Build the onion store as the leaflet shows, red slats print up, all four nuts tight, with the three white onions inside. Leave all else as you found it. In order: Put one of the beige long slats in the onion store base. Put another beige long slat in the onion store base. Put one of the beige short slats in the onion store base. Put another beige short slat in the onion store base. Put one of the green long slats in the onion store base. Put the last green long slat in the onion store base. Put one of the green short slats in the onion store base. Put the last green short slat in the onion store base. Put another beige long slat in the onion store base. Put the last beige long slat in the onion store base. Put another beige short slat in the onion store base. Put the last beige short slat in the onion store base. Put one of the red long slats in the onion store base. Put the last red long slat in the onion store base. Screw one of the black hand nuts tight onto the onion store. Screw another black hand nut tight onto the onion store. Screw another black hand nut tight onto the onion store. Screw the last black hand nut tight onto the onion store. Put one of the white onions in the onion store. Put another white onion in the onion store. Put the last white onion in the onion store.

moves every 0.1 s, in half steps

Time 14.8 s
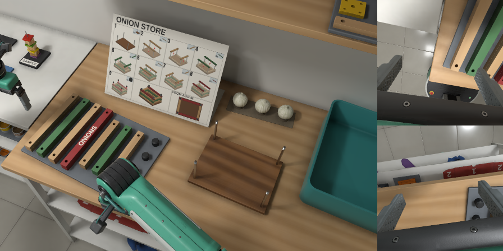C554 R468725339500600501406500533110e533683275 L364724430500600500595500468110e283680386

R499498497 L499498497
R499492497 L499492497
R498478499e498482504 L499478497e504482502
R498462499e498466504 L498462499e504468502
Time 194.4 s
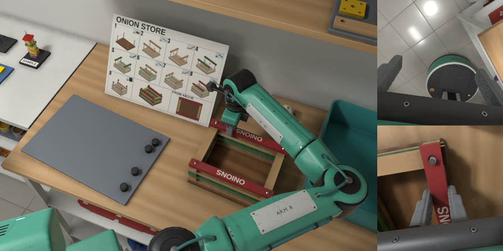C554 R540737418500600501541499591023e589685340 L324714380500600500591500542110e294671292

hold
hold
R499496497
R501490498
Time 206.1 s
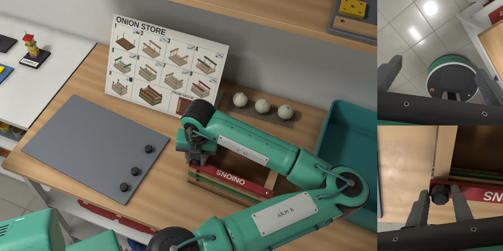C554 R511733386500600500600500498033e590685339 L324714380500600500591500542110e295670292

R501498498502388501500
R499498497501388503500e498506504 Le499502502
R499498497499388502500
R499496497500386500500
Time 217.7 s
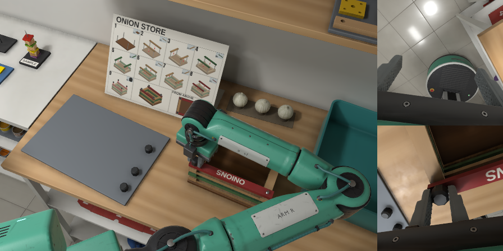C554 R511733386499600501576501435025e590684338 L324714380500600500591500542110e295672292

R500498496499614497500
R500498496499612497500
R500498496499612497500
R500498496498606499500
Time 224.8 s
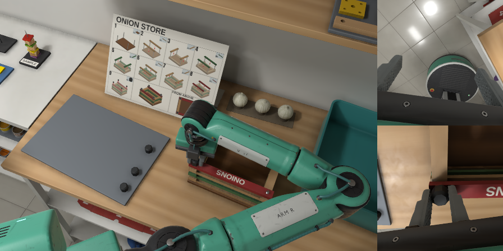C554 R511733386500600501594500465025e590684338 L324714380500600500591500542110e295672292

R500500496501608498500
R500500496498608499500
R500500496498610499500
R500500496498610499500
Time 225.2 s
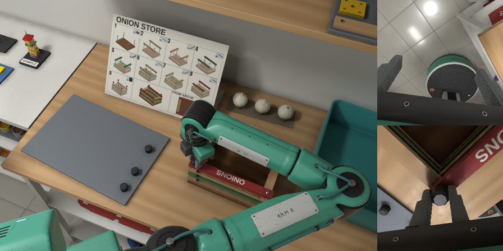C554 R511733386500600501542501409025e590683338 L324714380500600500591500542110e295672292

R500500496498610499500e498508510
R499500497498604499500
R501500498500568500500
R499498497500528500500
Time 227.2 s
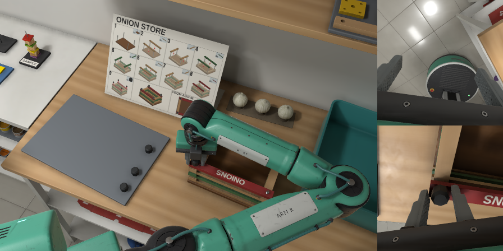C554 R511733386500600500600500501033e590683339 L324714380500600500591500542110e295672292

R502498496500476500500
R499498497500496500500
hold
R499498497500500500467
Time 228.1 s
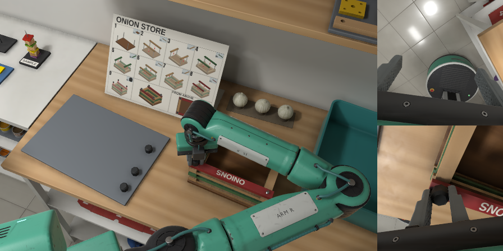C554 R511733386500600500599500512025e590683339 L324714380500600500591500542110e295672292

R501498498500584500500
R501498498501606498500
R501498498501612498500
R501498498501612498500
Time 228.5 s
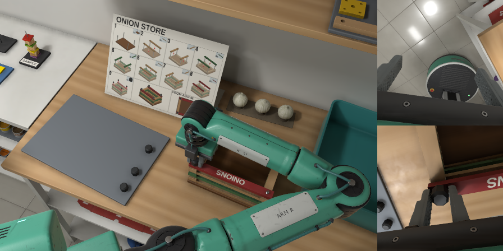C554 R511733386500600500590500456026e590683338 L324714380500600500591500542110e295672292

R500498496501612498500
R499498497500612500500
R500498496500612500500
R501500498499612497500
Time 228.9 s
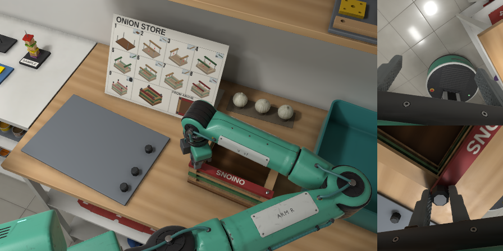C554 R511733386500600501523501403026e590683338 L324714380500600500591500542110e295672292

R501500498499604497500
R502500496500568500500
R499498497502528501500
hold
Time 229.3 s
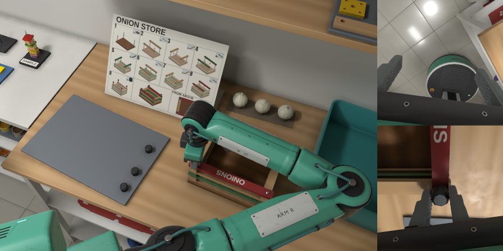C554 R511733386500600501475501403026e590682338 L324714380500600500591500542110e295672292

hold
R499498497500502500511
hold
hold
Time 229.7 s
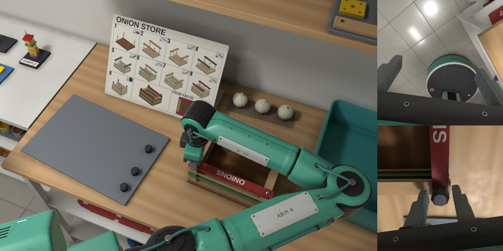C554 R511733386500600501474501403036e590683338 L324714380500600500591500542110e295672292

hold
R501496498
R501484498
R499470497
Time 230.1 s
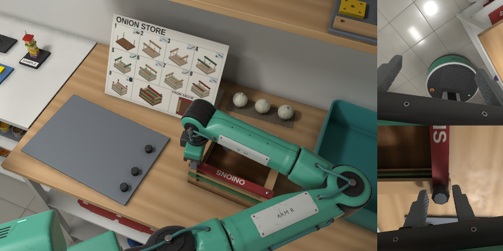C554 R511732386500600501474501403036e590683338 L324714380500600500591500542110e295672292

R496454498500498500500
R494444504500492500500
R484458510500482500500
R472482518500468500500
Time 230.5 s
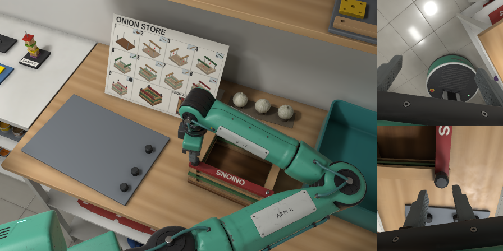C554 R508723388500600501483501401036e588684342 L324714379500600500591500542110e295672292

R456506528500452500500
R444524540500438500500e457532579
R435540545500428500500e449532582
R431546550500422500500
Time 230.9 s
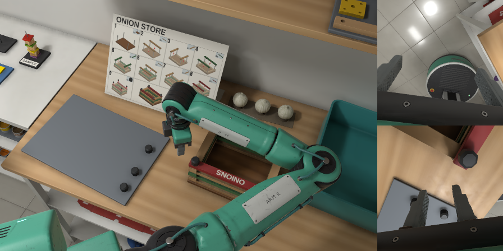C554 R497729397500600500529500404036e580690356 L324714380500600500591500542110e295672292

R429552549500420500500
R429554549502420501500
R432556548502422501500
R435556545502424501500
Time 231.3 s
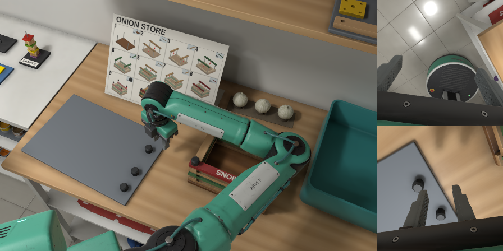C554 R482741408501600500576499435036e568698371 L324714380500600500591500542110e295672292

R444552540502434501500
R455546532502446501500
R470538522502464501500
R482526511502480501500
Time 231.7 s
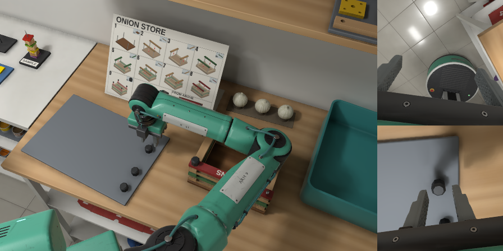C554 R474750414501600500594499465036e558704378 L324714380500600500591500542110e295672292

R494514504500492500500
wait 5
R501498498
hold
hold
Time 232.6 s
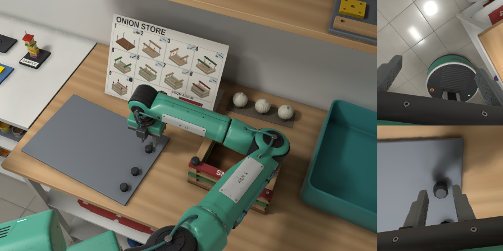C554 R473751415501600500594499467036e557705378 L324714379500600500591500542110e295672292

R499508493e499494497 Le502490501
R499516488
R499524488
R498530490
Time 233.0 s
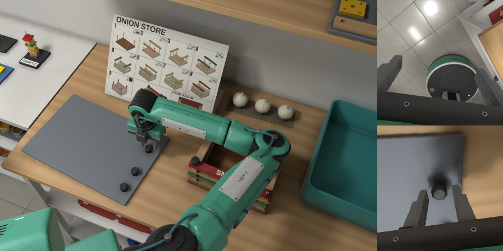C554 R473755413501600500594499467036e558704378 L324714379500600500591500542110e294671292

R498526495
R500520496
R501510498
hold
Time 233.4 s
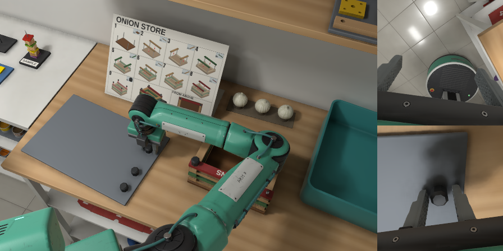C554 R473759413501600500594499467036e558706377 L324714380500600500591500542110e294671292

hold
hold
R499498497500498500464
hold
hold
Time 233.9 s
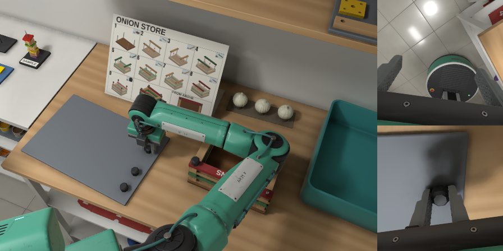C554 R473759413501600500595499468025e558706377 L324714379500600500591500542110e294671292

hold
R501490498
R503476497
R514456498502488501500
R533440495500470500500
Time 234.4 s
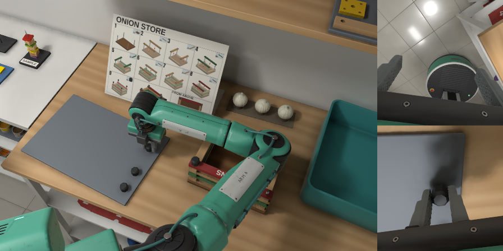C554 R474755413501600501596500470025e559704377 L324714380500600500591500542110e294671292

R553432494499450502500
R572430491499434502500
R586432491500422500500
R592436491500416500500
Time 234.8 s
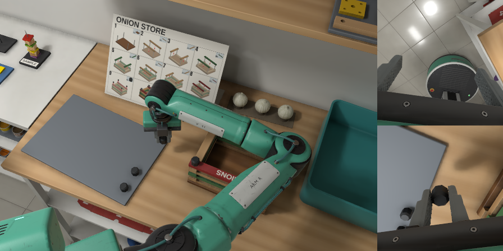C554 R488741411500600501599500514025e569696369 L324714379500600500591500542110e294671292

R595444490500412500500
R597450489500408500500
R597456489500408500500
R597464489500408500500
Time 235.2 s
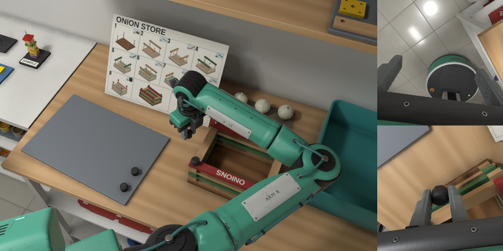C554 R508730410500600501570500571025e581688354 L324714379500600500591500542110e294671292

R597472489500408500500
R597476489500408500500
R597482489500408500500
R597488489500408500500e526480437
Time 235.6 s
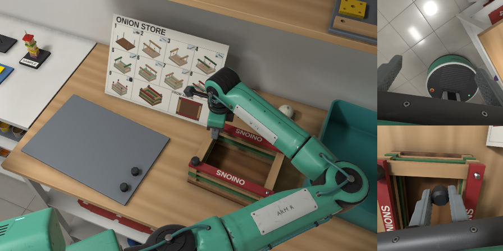C554 R528726408500600501512499599025e590681339 L324714380500600500591500542110e294671292

R597492489500408500500e522484437
R596494491500408500500
R597498489501406498500
R597498489501406498500
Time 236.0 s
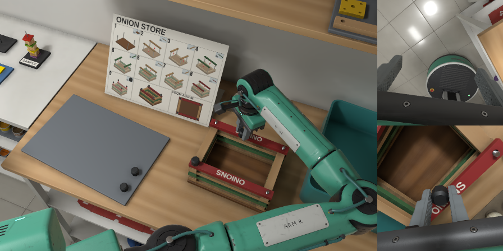C554 R549725406500600500448500585025e594677325 L324714380500600500591500542110e294671292

R597496489501408498500
R595496489500408500500
R590498491500412500500e505492465
R579500490500422500500e504502477
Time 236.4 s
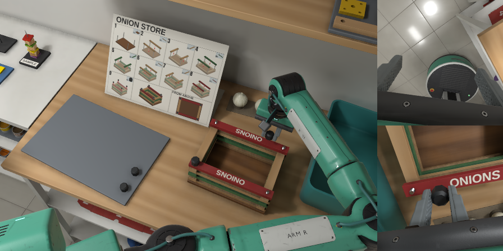C554 R569725405500600500407500537025e596674316 L324714379500600500591500542110e294671292

R562500493501440498500
R542502495501458498500
R525502494500476500500
R509500495500490500500
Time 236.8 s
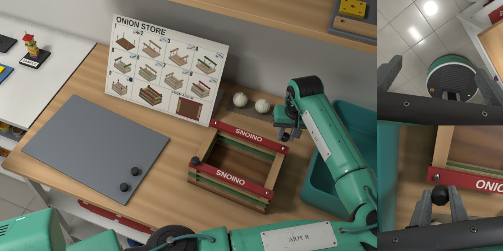C554 R579726404500600500400500504025e596674312 L324714380500600500591500542110e294671292

hold
hold
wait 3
R497496497
hold
